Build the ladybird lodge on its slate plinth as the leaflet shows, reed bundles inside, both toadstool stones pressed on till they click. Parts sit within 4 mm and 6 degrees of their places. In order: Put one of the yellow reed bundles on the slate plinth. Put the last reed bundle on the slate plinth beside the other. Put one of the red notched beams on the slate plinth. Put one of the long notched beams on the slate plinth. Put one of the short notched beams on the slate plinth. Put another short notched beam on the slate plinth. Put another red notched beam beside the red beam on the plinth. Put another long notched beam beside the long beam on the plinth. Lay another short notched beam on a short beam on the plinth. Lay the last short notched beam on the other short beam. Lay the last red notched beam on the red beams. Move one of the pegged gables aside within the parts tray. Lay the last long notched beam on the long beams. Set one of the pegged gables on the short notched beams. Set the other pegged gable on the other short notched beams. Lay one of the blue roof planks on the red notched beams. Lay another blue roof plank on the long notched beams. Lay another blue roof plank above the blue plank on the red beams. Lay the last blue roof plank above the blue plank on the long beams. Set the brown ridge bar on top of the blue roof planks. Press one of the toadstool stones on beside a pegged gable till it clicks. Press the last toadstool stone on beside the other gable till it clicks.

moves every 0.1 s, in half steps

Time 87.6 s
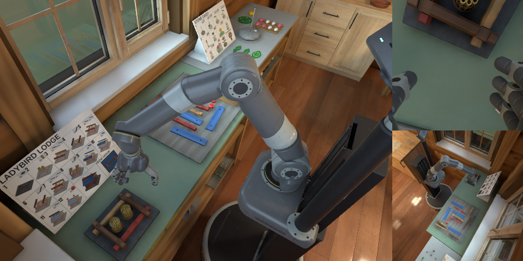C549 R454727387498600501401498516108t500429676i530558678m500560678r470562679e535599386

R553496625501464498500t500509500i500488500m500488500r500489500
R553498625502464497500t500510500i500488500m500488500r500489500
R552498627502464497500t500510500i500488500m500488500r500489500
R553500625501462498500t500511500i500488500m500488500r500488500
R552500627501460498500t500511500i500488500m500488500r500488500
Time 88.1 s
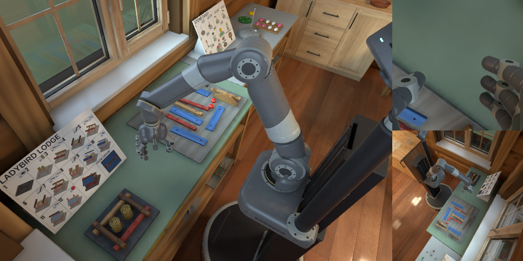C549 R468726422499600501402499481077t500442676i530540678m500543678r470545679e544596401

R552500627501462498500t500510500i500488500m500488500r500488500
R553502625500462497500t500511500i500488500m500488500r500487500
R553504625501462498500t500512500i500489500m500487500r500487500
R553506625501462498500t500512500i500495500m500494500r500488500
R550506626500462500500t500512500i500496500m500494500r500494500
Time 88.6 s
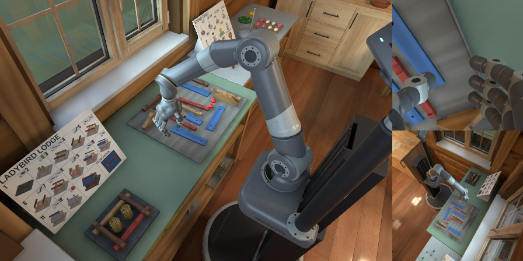C549 R483727456499600501416500446044t500458676i530524678m500526678r470527679e551598416

R552506627500464500500t500513500r500496500
R555508627501466498500t500513500
R553510625501466498500t500502499r500498499
R552512624501468498500t500504498i500497499m500497499r500497499
R552514624500470500500t500502500i500499500m500499500r500499500
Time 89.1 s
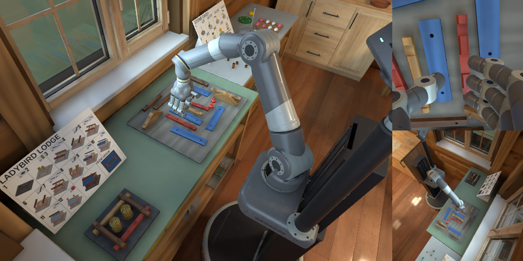C549 R497729491500600500438500422029t500470676i530522678m500522678r470522678e557607434

R551516621502474501500t500507499i500498499m500498499r500498499
R549518617503476500500t500510498i500497499m500496499r500496499
R543520600503480500500t500511496i500495498m500495498r500495498
R532522577502486501500t500499501i500502501m500502501r500502501
R521522548t500497502i500504501m500504501r500504501
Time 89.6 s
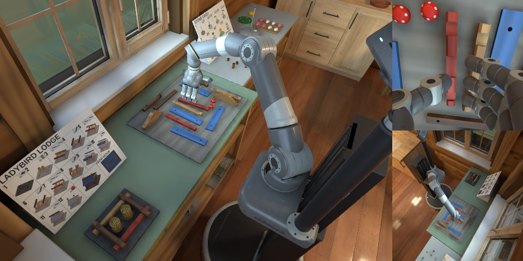C549 R509734520500600500455500411015t500480673i530518677m500518677r470518677e562621449

R511518526501498498500
R503510510
hold
R500498500502500501500
hold
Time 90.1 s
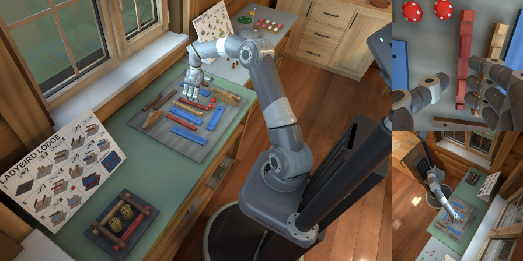C549 R510737524500600500456500410023t500476676i530523678m500522678r470522678e562624452

hold
hold
R500510497
R499520494
R497534490
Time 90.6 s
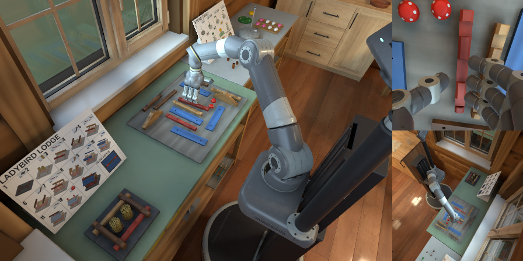C549 R510739523500600500456500410023t500476676i530523678m500522678r470522678e562624452

R498544489
R499542494
R503530502
R504518508
R504510508
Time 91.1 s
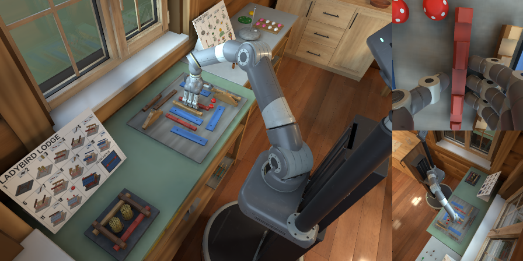C549 R511748523500600500456500410023t500476676i530523678m500522678r470522678e561628454

R502506504
R502504501
hold
R500500500t500504500i500495500m500495500r500496500
hold
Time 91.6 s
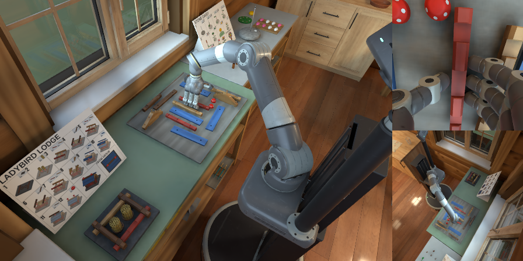C549 R511749523500600500456500410020t500477676i530521678m500521678r470521678e561629455

Rt500504500i500495500m500495500r500495500
Rt500499500i500499500m500499500r500499500
Rt500509496i500496498m500495498r500496498
Rt500519492i500491496m500491496r500491496
Rt500525488i500488495m500487495r500488495
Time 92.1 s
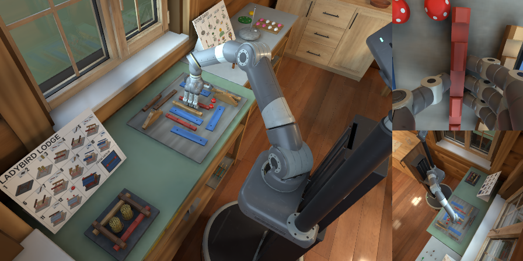C549 R511749523500600500456500410015t500479675i530518677m500518678r470518677e561629455

Rt500524489i500488496
Rt500524489i500487495m500487495r500487495
hold
Rm500486495
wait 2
R500486500
R500472497
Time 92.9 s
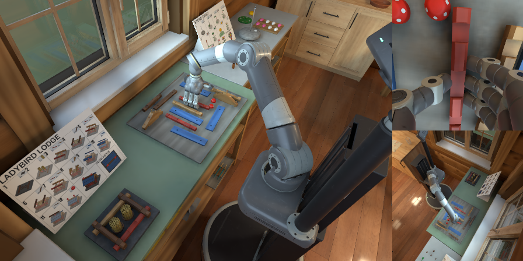C549 R511748523500600500456500410014t500481674i530518677m500518678r470518677e561628454

R495460484
R488456466500496500500
R477452435500490500500
R467454405500484500500
R461458383498480499500
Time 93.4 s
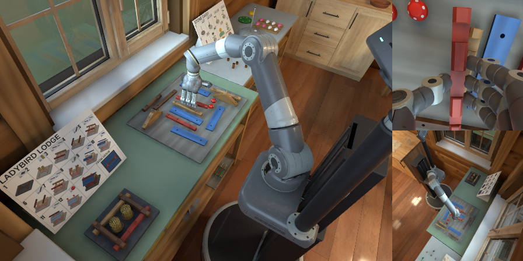C549 R506736509499600501463500407014t500481674i530518677m500518678r470518677e562615445

R458464376498478499500
R458470373498476499500
R458472370497474498500
R456474369497472498500
R455476371497470498500
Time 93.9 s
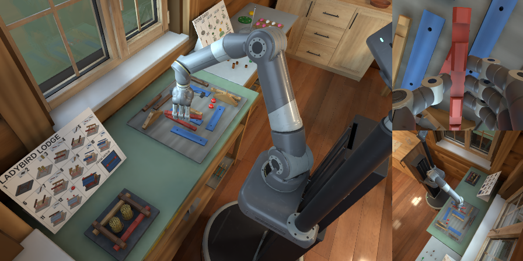C549 R495728474500600500486500401014t500481674i530518677m500518678r470518677e561601428

R456480369497468498500
R456482369497468498500
R456482369498468499500
R456484369497466500500
R456488369496466499500
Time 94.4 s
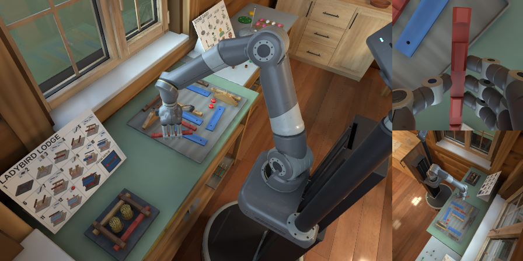C549 R483723438502600500517499401014t500481674i530518677m500518678r470518677e558595415

R456488369497466498500
R456490369498464499500
R456492369497464500500
R456494369496464499500
R455496371496464499500
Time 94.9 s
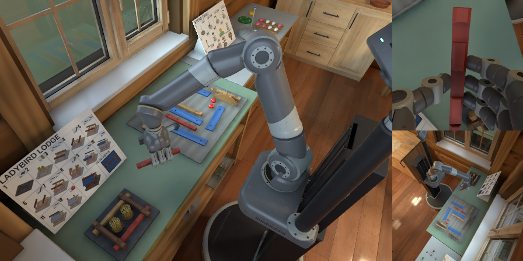C549 R471720402503600499549497413014t500481674i530518677m500518678r470518677e550595406

R454498368497466500500
R457502367497468500500
R457506367497468500500
R456510369497468500500
R458518373497470500500
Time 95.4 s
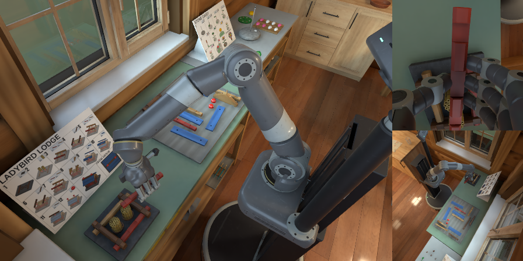C549 R459721365505600498574495432014t500481674i530518677m500518678r470518677e534602398

R460528380497474500500
R466536402499480502500
R475542426498486503500
R487538460498492503500
R494528485
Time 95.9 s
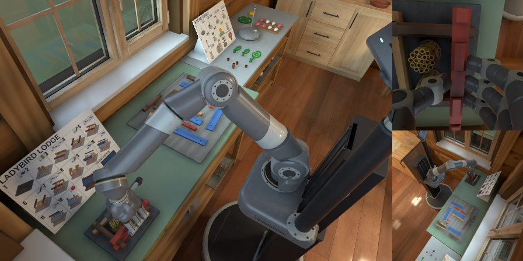C549 R451731341505600498584494446014t500481674i530518677m500518678r470518677e520613389

R498514499
hold
hold
R500498500
R500500500
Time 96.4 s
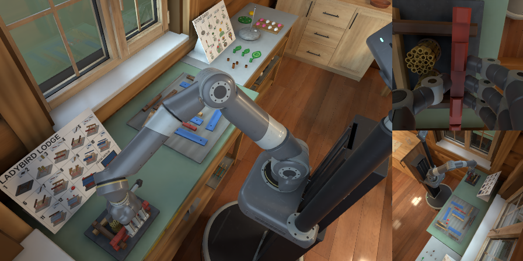C549 R451733341504600497584495446014t500481674i530518677m500518678r470518677e519613389

R502510501500498500500
R503520502
R502524501
R500522500498500499500
R500516500t500523490i500486495m500485494
